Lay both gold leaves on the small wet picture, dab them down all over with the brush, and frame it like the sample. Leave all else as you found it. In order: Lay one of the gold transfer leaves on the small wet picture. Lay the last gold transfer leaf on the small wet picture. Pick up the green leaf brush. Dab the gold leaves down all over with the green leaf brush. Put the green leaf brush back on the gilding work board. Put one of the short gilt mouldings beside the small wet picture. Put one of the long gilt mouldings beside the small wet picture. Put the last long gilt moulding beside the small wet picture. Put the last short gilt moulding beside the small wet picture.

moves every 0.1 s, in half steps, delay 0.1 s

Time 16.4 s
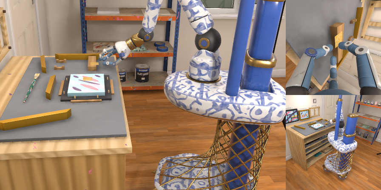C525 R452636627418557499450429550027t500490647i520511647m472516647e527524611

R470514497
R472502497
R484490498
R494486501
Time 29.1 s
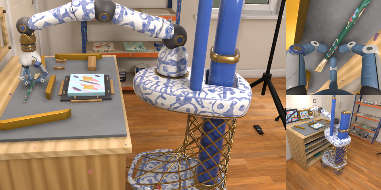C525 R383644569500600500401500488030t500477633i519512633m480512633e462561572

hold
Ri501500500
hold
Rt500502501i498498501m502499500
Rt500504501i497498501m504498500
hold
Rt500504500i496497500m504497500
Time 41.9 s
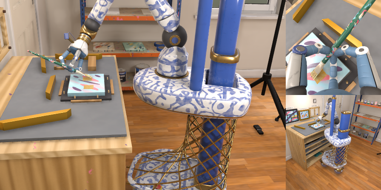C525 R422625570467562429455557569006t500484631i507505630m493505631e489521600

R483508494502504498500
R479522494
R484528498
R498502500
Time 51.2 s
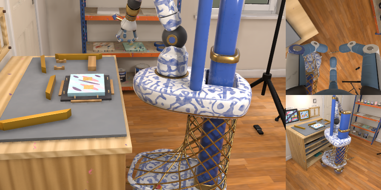C525 R479628695480593532579496561030t500477633i520511632m480511633e504516617

R586546556496528498500
R585552548494528499500
R585558542494528499500
R584564534494526499500
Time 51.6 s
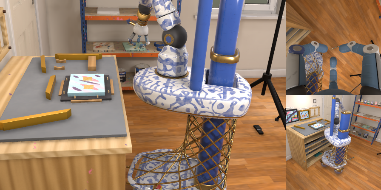C525 R497638707486594531590499543030t500477633i520511632m480511633e502523632

R583572526492524499500
R580574520492522499500
R578578514492520499500e513550571
R575580507492518499500e517554569
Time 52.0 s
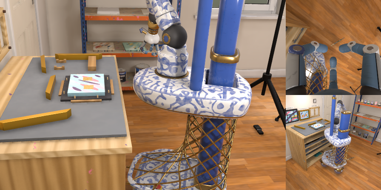C525 R515654713492596527596500526030t500477633i520511632m480511633e504533648

R575584503492518499500
R572584501492516499500
R570586499490516499500
R570586499490516501500
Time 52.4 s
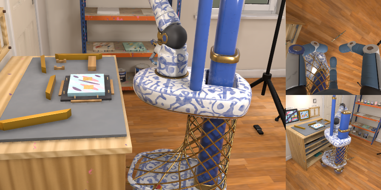C525 R531673714496598521599501513030t500477633i520511632m480511633e510547663

R572584499492516501500
R572584499492516499500
R570584499492516499500
R570584499492516499500
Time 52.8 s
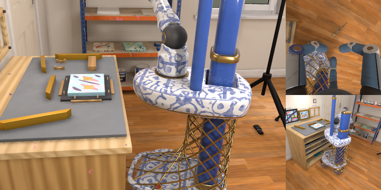C525 R547692713498599513600502501030t500477633i520511632m480511633e519563674

R572586499492516499500
R570586499492516499500
R570584501492516501500
R570584501492516501500
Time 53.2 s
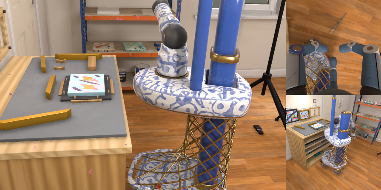C525 R562711713499600506599501489030t500477633i520511632m480511633e528584680

R566580501492516499500
R552564501494512499500
R534542501498508498500
R516520500
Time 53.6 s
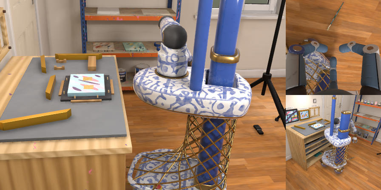C525 R575726713500600500598500478030t500477633i520511632m480511633e536601681

hold
hold
R500498500500500500500
hold
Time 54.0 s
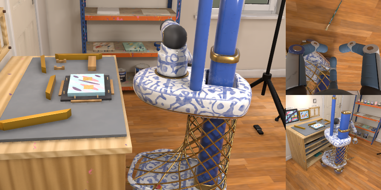C525 R576728713500600500597500477030t500477633i520511632m480511633e537602681

R500500500
R500504500
R500510500e494512499
R500516500e496520500
R500522500e498524500
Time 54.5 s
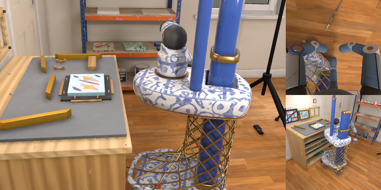C525 R576730713500600500597500477030t500477633i520511632m480511633e536604680

R500528500e500530500
R500534500e500536500
R500542500e500542500
R500546500e502546500
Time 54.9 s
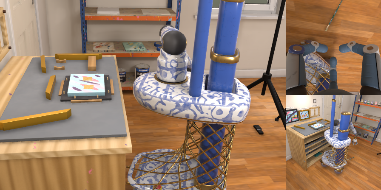C525 R576738713500600500597500477030t500477633i520511632m480511633e536612680

R500548500e502548500
R500548500e502548500
R500546500e500546500
R500544500e500544500
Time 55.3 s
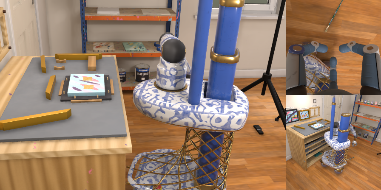C525 R576748713500600500597500477030t500477633i520511632m480511633e536623680

R500542500e500542500
R500540500e500540500
R500540500e500540500
R500544500e500544500
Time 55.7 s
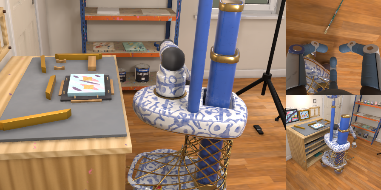C525 R576758713500600500597500477030t500477633i520511632m480511633e536632680

R500544500e500544500
R500540500e500542500
R500534500e500534500
R500534500e500536500
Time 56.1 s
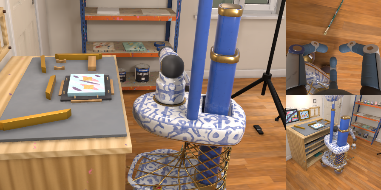C525 R576766713500600500597500477030t500477633i520511632m480511633e537641680

R500534500e500534500
R500536500e500536500
R500538500e500538500
R500538500e500540500
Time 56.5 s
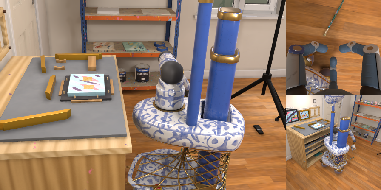C525 R576774713500600500597500477030t500477633i520511632m480511633e537649680

R500536500e500536500
R500536500e500536500
R500534500e500534500
R500532500e500532500
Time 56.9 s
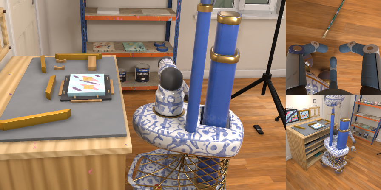C525 R576782713500600500597500477030t500477633i520511632m480511633e537657680

R500534500e500534500
R500538500e500538500
R500538500e500540500
R500534500e500534500
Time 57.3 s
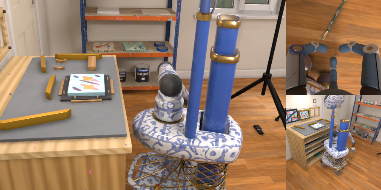C525 R576790713500600500597500477030t500477633i520511632m480511633e537665680

R500534500e500534500
R500536500e500536500
R500536500e500536500
R500536500e500536500
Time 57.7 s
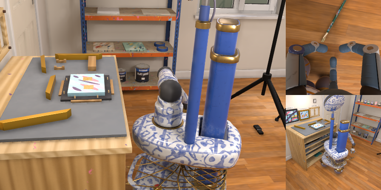C525 R576798713500600500597500477030t500477633i520511632m480511633e537672680

R500536500e500536500
R500536500e500538500
R500536500e500536500
R498536500e498536502
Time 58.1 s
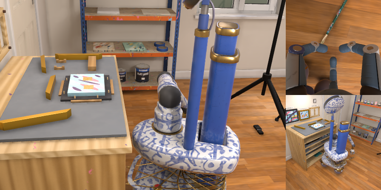C525 R576806713500600500597500477030t500477633i520511632m480511633e537680680

R500542500e500542500
R500540500e500542500
R500538500e500538500
R500538500e500538500
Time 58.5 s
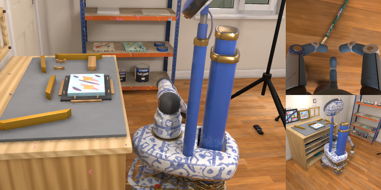C525 R576814713500600500597500477030t500477633i520511632m480511633e536689680

R500538498e502540502
R500538500e500540500
R500536500e500538500
R500532500e498532500
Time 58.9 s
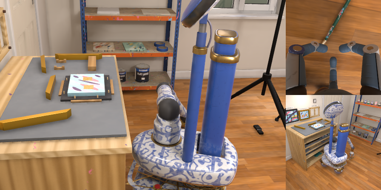C525 R576823713500600500597500477030t500477633i520511632m480511633e536697680

R500526500e498528502
R500520500e498522502
R500514500e498516500
R500508500
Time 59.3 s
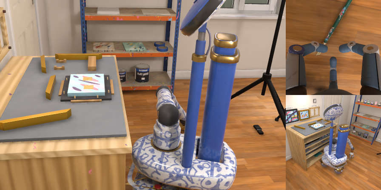C525 R576827713500600500597500477030t500477633i520511632m480511633e536702680

hold
hold
R498504500
R494520503500502502500
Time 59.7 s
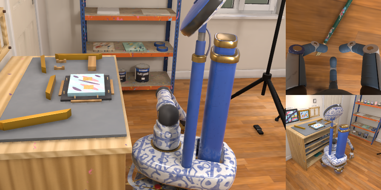C525 R576828713500600500597500477030t500477633i520511632m480511633e536702680

R492540503
R488560503500504502500
R486568505500504504500
R490558505
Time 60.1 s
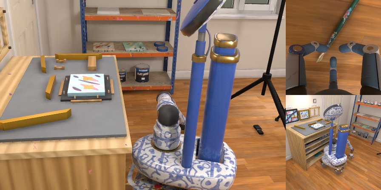C525 R574839714498600499597502475030t500477633i520511632m480511633e538714678

R494542503
R498534502
R500528500
R500516500
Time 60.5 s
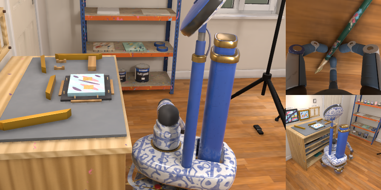C525 R573847714498600499597502474030t500477633i520511632m480511632e541722675

hold
Ri500500501
hold
Rt500503501i498499501m502499501
Rt500505501i496498501m504498501
Rt500505500
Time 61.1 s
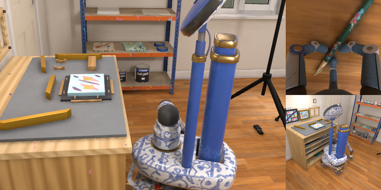C525 R573847714498600500597502474027t500479633i519511632m481511632e541722675

Rt500504500i496498500m504498500
Rt500503500i496498500m504498500
Rt500503500i496498500m504498500
Rt500503500i496498500m504498500
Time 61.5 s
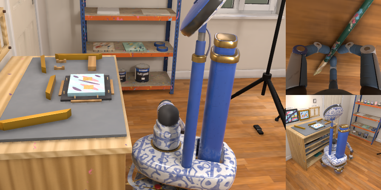C525 R573847714498600500597502474019t500483632i515509632m484509632e541722675

Rt500504500i496498500m504498500
Rt500499500i496497500m504498500
Ri496497500m499500500
Ri496497500
Ri496497500
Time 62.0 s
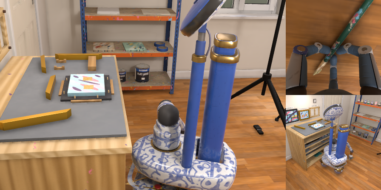C525 R573847714498600500597502474015t500483632i512507632m487507632e541722675

Ri500499500m500500501
Rt500504498i496497497m506497497
Rt500508495i491495493m511494493
Rt500510494i488493491m513493491
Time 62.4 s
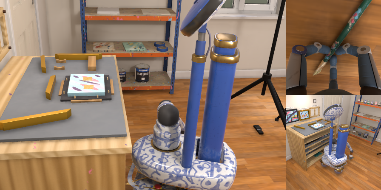C525 R573848714498600500597502474012t500483632i510506632m488507631e541722675

Ri491493493m508494494
R500492498t500510496m505494496
R500482498i494493495m505493496
R500466502
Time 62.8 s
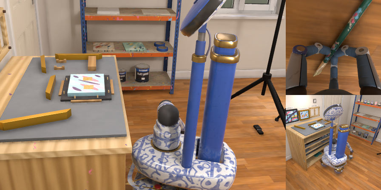C525 R573847714498600500597502474006t500485631i506506630m493506629e540720676

R502450500t500509494i494492494
R502434500
R500426500
R500436500498502500500i495491494m504492495e477446510
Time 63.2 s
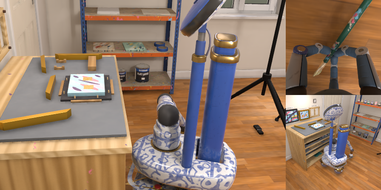C525 R573835714498600500597502475006t500485631i506506630m493506630e537707680

R500452500
R500474500
hold
hold
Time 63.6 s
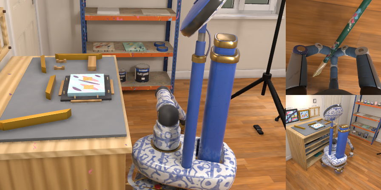C525 R573827714497600500596502474006t500485631i506506630m493506630e535702681

hold
R500498500i496491494m503491495
R500494500e502492500
R500486500e502486500
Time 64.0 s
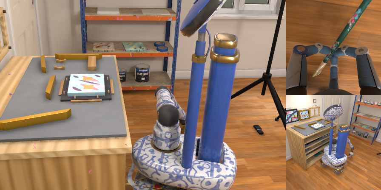C525 R573826714498600500596502474006t500484631i506505630m493506630e535701681

R500480500e500480500
R500476500e500476500
R500468500i497491495m503492496e500468500
R500462500e500462500
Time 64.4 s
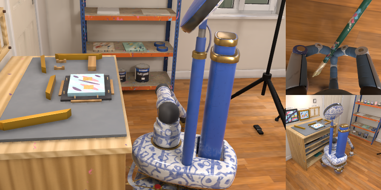C525 R573821714497600500596502474006t500484631i506505630m493506630e535695681

R500456500e498458500
R500452500t500510493m502491496e498452500
R500454500e498454500
R500464498e500464500
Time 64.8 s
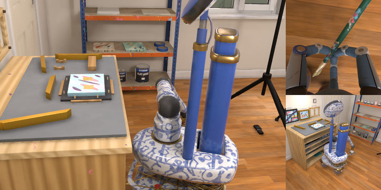C525 R573811714498600500597502474005t500484631i506505630m493505630e535686681

R500462500e500462500
R500464500t500511493i498491496m501492497e500464500
R500466500e500466500
R500468500e500470500
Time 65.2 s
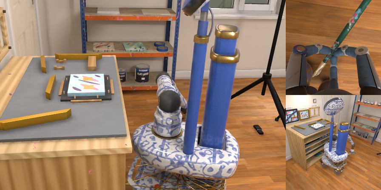C525 R573803714497600500597502474006t500484631i506505630m493505630e535678681

R500464500e500466500
R500462500e500462500
R500466500e500466500
R500466500e500468500
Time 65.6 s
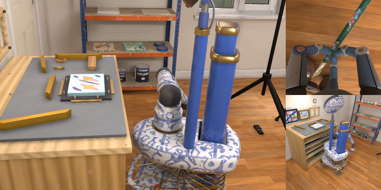C525 R573795714497600500596502474006t500484631i506505630m493505630e535670681

R500464500e502464500
R500458500e500458500
R500462500e500462500
R500464500e500464500
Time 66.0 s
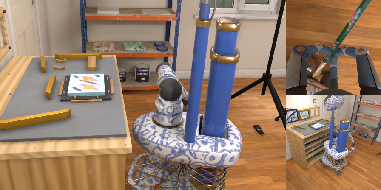C525 R573787714497600500596502474006t500484631i506505630m493505630e535662681

R500466500e500466500
R500466500e500466500
R500468500e500470500
R500464500e500466500
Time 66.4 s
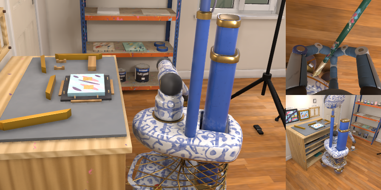C525 R573780714497600500596502474006t500484631i506505630m493505630e535655681

R500460500e500462500
R500460500e500460500
R500464500e500464500
R500464500e500464500
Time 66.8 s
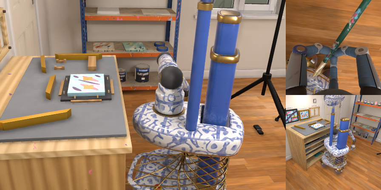C525 R573772714497600500596502474006t500484631i506505630m493505630e535647681

R500464500e500464500
R500468500e498466498
R500466500e498464498
R500462500e500462500
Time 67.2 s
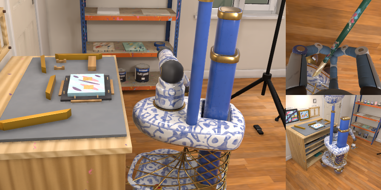C525 R573764714498600500596502474006t500484631i506505630m493505630e535639681

R500464498e500464500
R500462498e500462500
R500458500e500458500
R500460500e500460500
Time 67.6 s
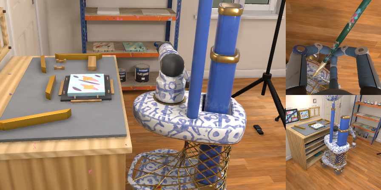C525 R573756714497600500596502474006t500484631i506505630m493505630e535631681

R500462500t500512492i499490496m500491498e500464500
R500460500e500460500
R500464500e500464500
R500468500e502468500
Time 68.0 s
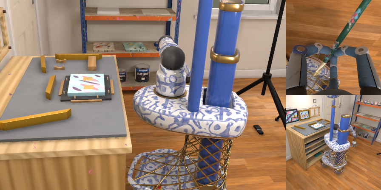C525 R573748714497600500596502474006t500484631i506505630m493505630e535623681

R500464502e498464498
R500458500e500460500
R500456500e500456500
R500458500e500458500
